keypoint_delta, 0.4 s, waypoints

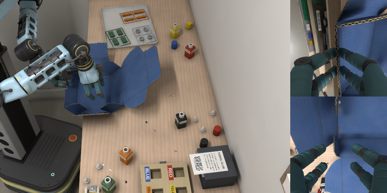R -173 933 814, 19 98 3, -9 -1 100, 41, tips 18 -29 131, 19 29 131, -19 29 131, -19 -29 131. L -313 1039 954, 58 81 2, 81 -58 3, 0, tips 18 5 130, 19 -8 130, -19 -5 130, -19 7 130. Base. Camera 1903, 0 77 64, 100 0 0

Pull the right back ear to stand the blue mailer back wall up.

R518566499495499502497501494t500499500i500500500m500500500r500499500 L500499500500501500500501500t500482491i501530479m501531477r501465474 B500500500
